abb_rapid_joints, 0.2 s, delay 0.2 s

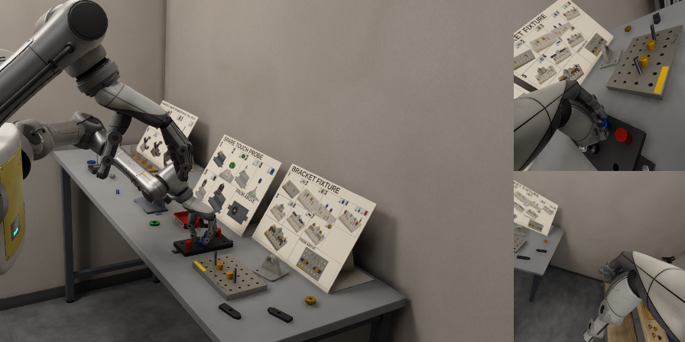R joints 12 110 36 103 -72 95 -153, 399 -395 541, 0 0 -100, 100 0 0, 104, tips 9 -10 133, 25 112 135, 7 113 135, -11 113 131. L joints 40 79 -66 113 43 -37 50, 610 387 40, 0 0 -100, -96 26 0, 13, tips 16 -35 135, 26 -65 136, 7 -63 135, -11 -44 71. Torso joints 767. Base. Camera 380 -1227 815, 23 92 -31, 97 -22 7
T_ROB_R: MoveAbsJ [11.7,109.9,36.5,102.9,-72.0,95.4,-153.1], vmax, fine, tool0;
T_ROB_R: g_MoveTo 103.7;
T_ROB_R: Set_thumb [8.8,-10.0,133.1];
T_ROB_R: Set_index [24.9,112.3,134.9];
T_ROB_R: Set_middle [6.5,112.7,135.3];
T_ROB_R: Set_ring [-11.4,113.1,131.3];
T_ROB_L: MoveAbsJ [40.3,79.4,-66.3,113.2,43.4,-37.1,49.7], vmax, fine, tool0;
T_ROB_L: g_MoveTo 13.0;
T_ROB_L: Set_thumb [15.9,-34.7,134.6];
T_ROB_L: Set_index [25.9,-65.3,136.0];
T_ROB_L: Set_middle [6.9,-62.6,135.4];
T_ROB_L: Set_ring [-10.7,-43.7,71.3];
Set_torso [766.6];
Set_base [0.0,0.0,0.0];

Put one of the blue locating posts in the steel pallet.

T_ROB_R: MoveAbsJ [11.8,109.8,36.5,102.9,-72.1,95.5,-153.1], vmax, fine, tool0;
T_ROB_L: MoveAbsJ [42.2,80.6,-66.0,114.8,45.7,-38.7,49.2], vmax, fine, tool0;
T_ROB_L: g_MoveTo 0.0;
T_ROB_L: Set_thumb [17.7,-48.3,130.7];
T_ROB_L: Set_index [24.2,-56.3,133.2];
T_ROB_L: Set_middle [6.9,-57.6,133.4];
T_ROB_L: Set_ring [-10.7,-43.7,66.0];
